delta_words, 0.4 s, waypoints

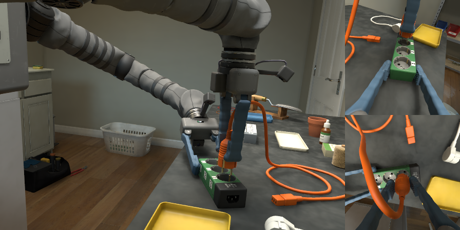R 122 185 550, 0 100 0, 16 0 -99, 34. L 104 260 644, 14 41 -90, -99 0 -15, 54. Camera 284, 1 21 98, 100 -6 0

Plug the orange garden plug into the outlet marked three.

R left 1 down 12 near 1 tipaway 0 close 34 L right 0 tipaway 0 close 10
